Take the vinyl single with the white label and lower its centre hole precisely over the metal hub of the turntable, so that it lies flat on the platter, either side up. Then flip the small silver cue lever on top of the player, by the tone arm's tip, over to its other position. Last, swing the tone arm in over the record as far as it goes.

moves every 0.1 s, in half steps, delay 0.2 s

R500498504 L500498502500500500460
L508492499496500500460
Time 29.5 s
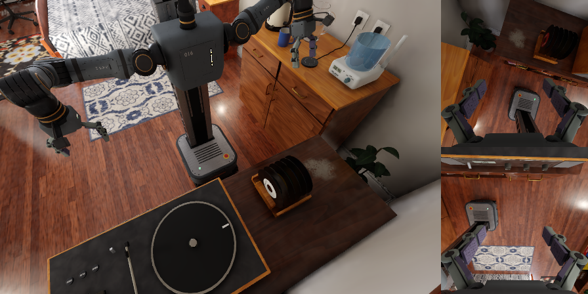C557 R392626336500600500410500456106e353604398 L577618421524590464428492431106e573591519

L523482491490500499460
L549464477480500498500
L578446465470498497460
L610436456462494496460
R500498502 L632432452456490497460e562620429
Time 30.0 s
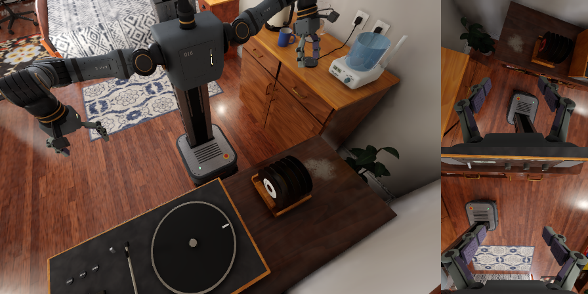C557 R392626336500600500410500456106e353604398 L582614419524587458428488432085e575595518

L649444448456486501460e557620420
L657462443457482505469e550622399
L656490435463480510500e540622376
L649520426470480515500e529620352
L629552410480482520500e512610338
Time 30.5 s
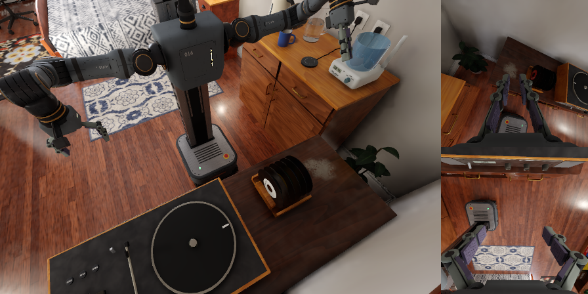C557 R392626336500600500410500456106e353603398 L609603409527573437433467433018e586615505

L602580397489486523500
L566598383499490524500
L532608375507494523500
L497612369516500522500
L471610368520506520500
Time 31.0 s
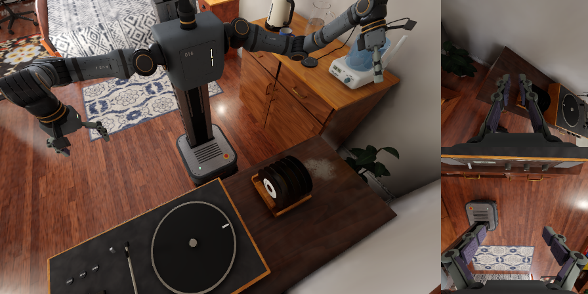C557 R392626336500600500410500456106e353603399 L632616389522570432446451432017e589636475

L444604371522510517500
L424596375524514515500
L405586381527518511500
L392578387527520509500
L379570396529522507500
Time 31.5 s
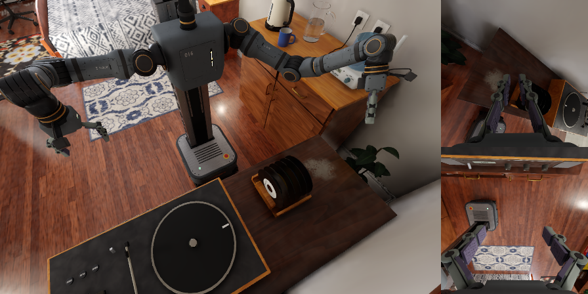C557 R392626336500600500410500456106e353603398 L625638363508581442449453428017e579642446

L368564403530524505500
L359554412530528501500
L352548421530530499500
L347540430531532495500
L342534440531534493500
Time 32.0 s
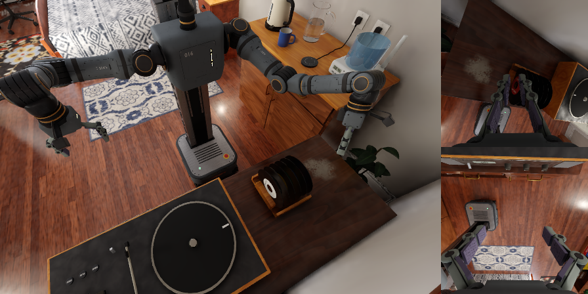C557 R392626335500600500410500456106e353603399 L600652342496591460438466429017e563640425

L337528449529536491500
L334522459530536487500
L336518472530536485500
L345512481528536483500
L368506491524532485500
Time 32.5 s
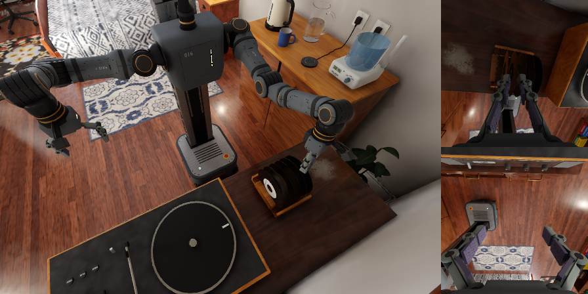C557 R392626335500600500410500456106e353603399 L567659330495598482421485441017e544634412

L398502497517526488500
L433500503511516491500
hold
hold
L498498504
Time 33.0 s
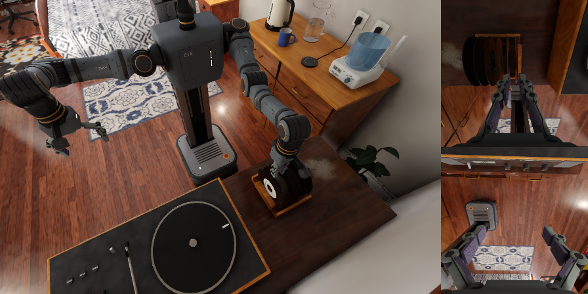C557 R392626336500600500410500456106e353603399 L544660328502600497411501455017e529628406

L500498504
hold
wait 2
L501498506
L501496508
hold
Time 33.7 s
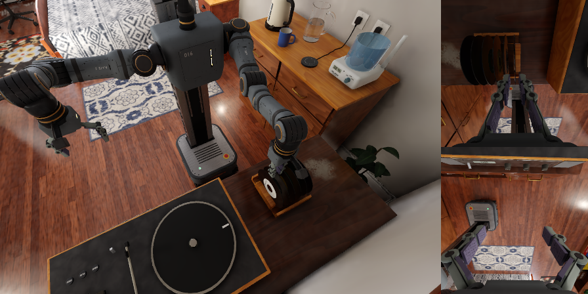C557 R392626336500600500410500456106e353603399 L543660328503600497410501456017e528628406

hold
hold
hold
L502516504
L502534502
L502558500500502500500
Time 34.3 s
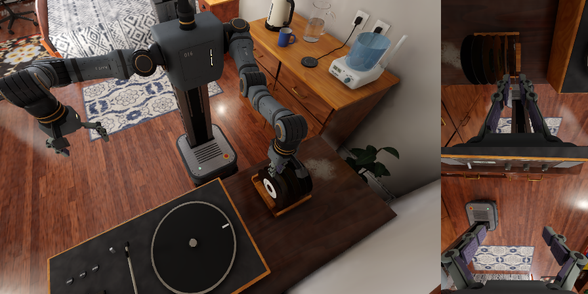C557 R392626336500600500410500456106e353603399 L543660328503600497410501456017e527629406

L502568500
L500568500
L500554500
L500534502500500500500
hold
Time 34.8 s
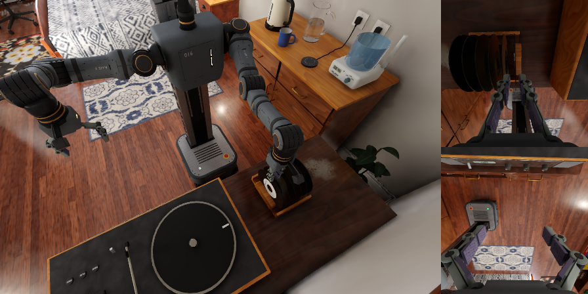C557 R392626335500600500410500456106e353603399 L543670327502600497410501457017e527634407

hold
hold
hold
R504504500498496498460 L502498504500500500482
R510512497498490498460
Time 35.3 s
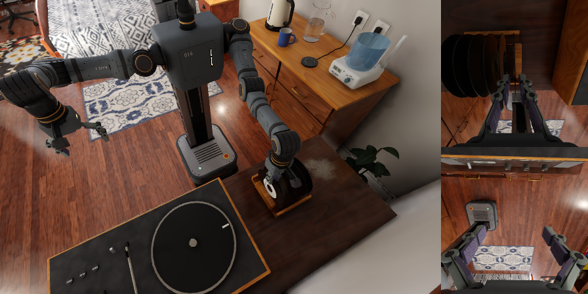C557 R392626336500600500410500456106e353603399 L543675327503600497410501457017e527635407

R519522490497482494460
R528530483495476491500 L500498504
R539540476491466487460e507560471
R548546471488460485460e510564467 L500496504
R560550468486454482460e507548477 L500484504
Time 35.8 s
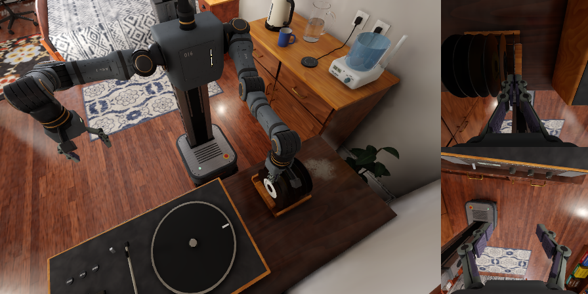C557 R395630333504600499415502447079e353606397 L543675327503600498410501457001e527635407

R568552467484452482467e515568470 L500468504
R578550470482450482500e525590460 L500446504
R586550471478448481500e535604456 L500428504
R590546472476448481500e541596460 L498404498496496504500
R593542474476448481500 L497388490489490507500
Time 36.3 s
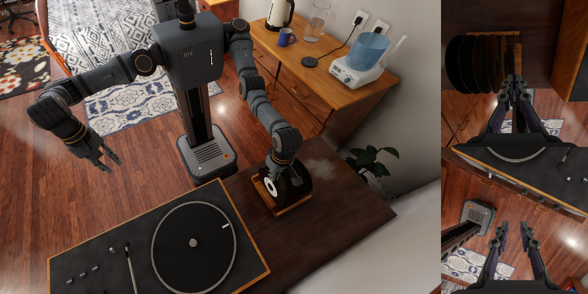C557 R408640326517598492437505422024e356619391 L543670327503600497410501457001e527633407

R597536477474448479500 L495408477478480516500
R599530481472450479500 L494444467469468523500
R603524483470452481500 L494480461463460528500
R606520486470452481500 L494496461460458532500
R608514488468452480500 L496498467462456536500
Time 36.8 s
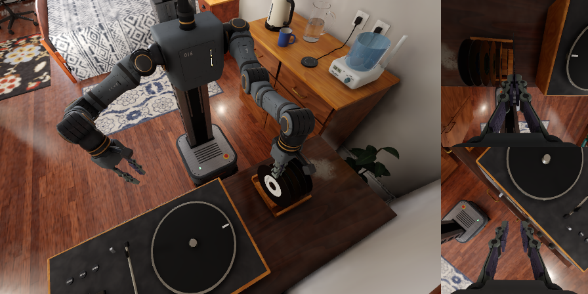C557 R427649320535593485469496405024e364637384 L542653322495599486416488446001e529624406

R610510492466454480500 L497496475462458538500
R611502496464456480500 L498492486464458538500
R613496501462458480500 L499488494463458540500
R612488503460460477500 L500482502465460542500
R612484505460460477500 L499478510465460544500
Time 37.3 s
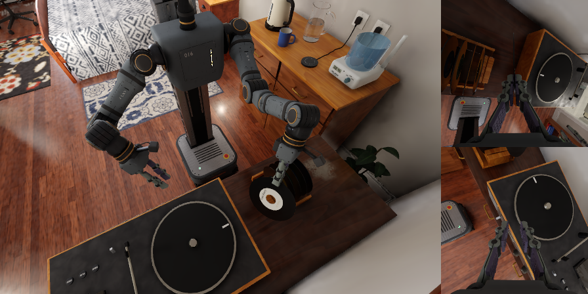C557 R449652318552583479500476403024e376652380 L541653316481588456442454432001e531640409

R612476509458462479500 L496472522467462547500
R612470511456464479500 L494466532467464547500
R611462514454466479500 L491460543466468549500
R609456518452468477500 L488456553468470551500
R604450522452470477500 L485454561470476549500
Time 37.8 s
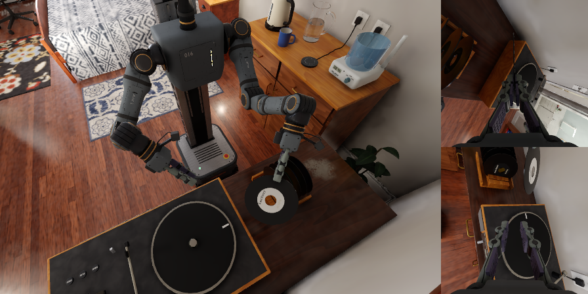C557 R472648318569567475519449417024e392664378 L541648319473567431480426436001e531657417

R600444523452474477500 L483454564473480547500
R590444524456478479500 L481460558478486538500
R578446523460482481500 L484468549485490528500
R558456519467486486500 L490480531490496517500
R543464515475492489500 L494488515
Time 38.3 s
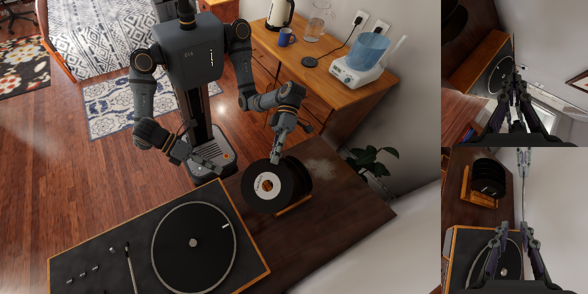C557 R492639322584547471524422442024e410673380 L538640330468542415516414451001e529672429

R525476509485496492500 L497494506498500504500
hold
hold
R500498504
hold
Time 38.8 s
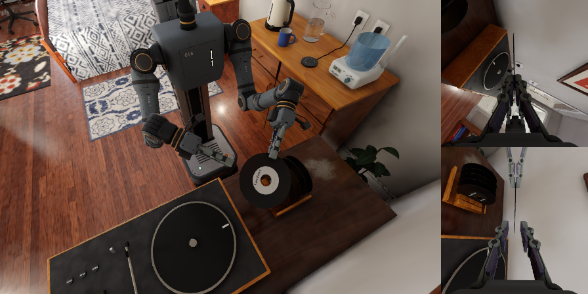C557 R499633324588537470521414455024e420675383 L537638332467538413521414454001e529675432

hold
hold
hold
R500496504 L500498500
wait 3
R512504497
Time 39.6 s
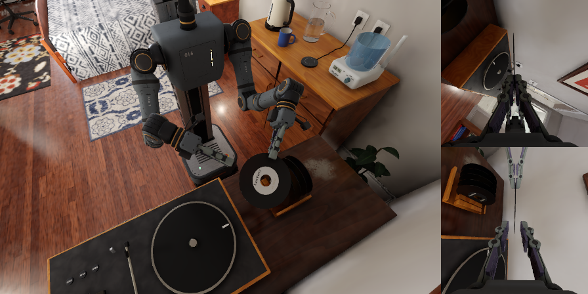C557 R499633324588537470521413455024e420675383 L537638332467538414521414454001e529675432

R527510493
R546520485
R559524480
R556524482
R546520485
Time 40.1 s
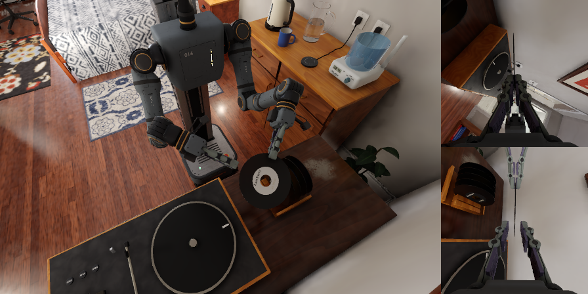C557 R504635322588537470521413455024e425676384 L537638332467538413521414454001e529675431

R527510493500500500500
R512504497
hold
hold
hold
